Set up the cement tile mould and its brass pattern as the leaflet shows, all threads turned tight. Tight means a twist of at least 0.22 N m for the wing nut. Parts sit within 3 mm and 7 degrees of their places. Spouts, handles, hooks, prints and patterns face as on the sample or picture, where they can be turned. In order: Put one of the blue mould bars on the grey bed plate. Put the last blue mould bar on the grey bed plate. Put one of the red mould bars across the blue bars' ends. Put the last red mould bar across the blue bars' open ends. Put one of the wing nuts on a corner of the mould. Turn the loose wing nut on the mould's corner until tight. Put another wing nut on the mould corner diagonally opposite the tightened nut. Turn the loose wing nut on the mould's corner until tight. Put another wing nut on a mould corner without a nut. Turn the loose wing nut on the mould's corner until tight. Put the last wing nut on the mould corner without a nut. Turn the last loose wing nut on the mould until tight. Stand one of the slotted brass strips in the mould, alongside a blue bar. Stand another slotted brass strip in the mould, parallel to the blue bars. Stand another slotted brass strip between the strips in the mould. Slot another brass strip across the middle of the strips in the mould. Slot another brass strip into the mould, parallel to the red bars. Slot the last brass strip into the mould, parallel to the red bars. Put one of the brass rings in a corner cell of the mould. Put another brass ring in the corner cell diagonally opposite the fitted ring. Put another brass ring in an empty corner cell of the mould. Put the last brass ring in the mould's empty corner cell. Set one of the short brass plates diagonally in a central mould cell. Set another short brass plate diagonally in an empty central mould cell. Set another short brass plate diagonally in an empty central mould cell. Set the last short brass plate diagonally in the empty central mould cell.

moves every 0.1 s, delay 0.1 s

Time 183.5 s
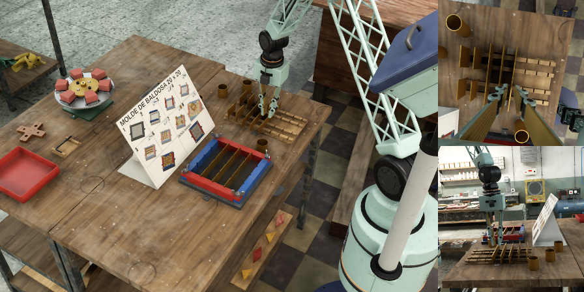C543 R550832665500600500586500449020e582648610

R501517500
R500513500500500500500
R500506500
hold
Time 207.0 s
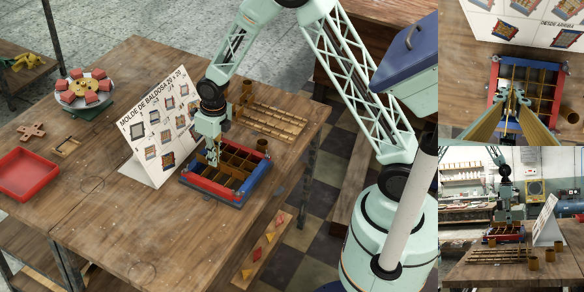C543 R495824585500600500552500586002e550638558

R500504501500499499500
R500505500
R500504500
R500504500
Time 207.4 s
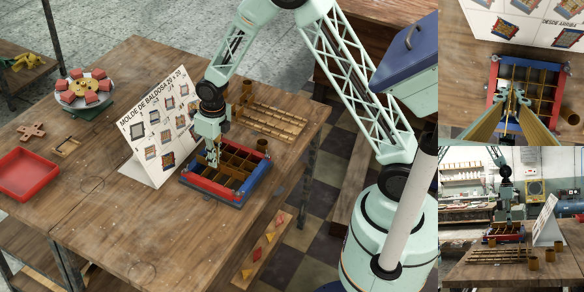C543 R495826585501600500551500586002e548639559

R500505500
R500506500
R500507500
R500509500
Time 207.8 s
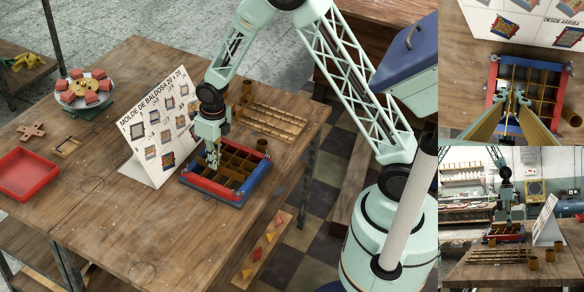C543 R495829585500600500551500586002e546641560

R500512500
R501513500
R500512500
R500508500
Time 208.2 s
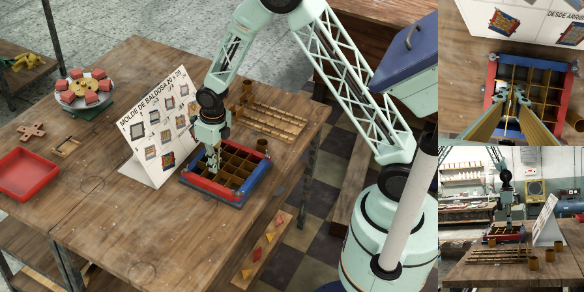C543 R496833585501600500551500586002e544643561

R500505500
hold
R500500500
hold
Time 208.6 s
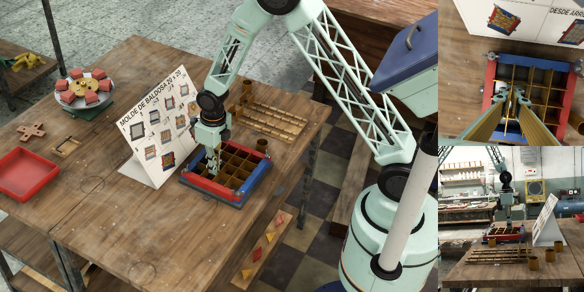C543 R495835585500600500551500586002e542645562

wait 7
R500500500500500500514
hold
hold
hold
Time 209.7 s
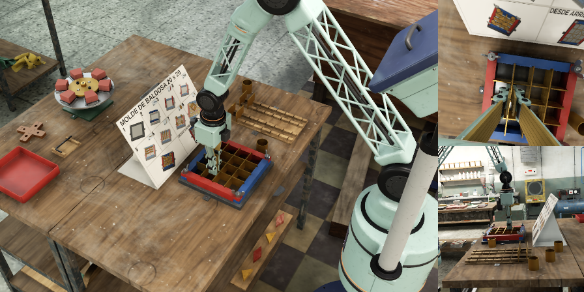C543 R495835585500600500551500586009e542645562

hold
hold
hold
R500495501
R502487501
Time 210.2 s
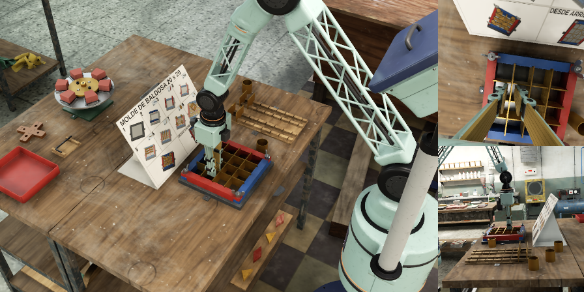C543 R495835585500600500551500586020e542645562

R508479506
R517474513500501500540
R527476523499501500540
R536483529499500500540
